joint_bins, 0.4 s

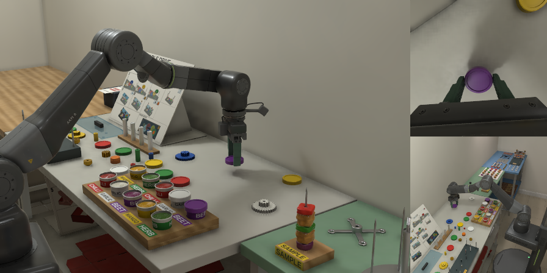R joints -14 61 43 0 76 29, 748 99 46, 0 0 -100, -27 -96 0, 56. Torso joints 433. Base. Camera -24 -1276 629, 42 85 -31, 89 -45 -2

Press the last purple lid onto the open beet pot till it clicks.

130 88 182 128 113 128 105 128 128 128 128
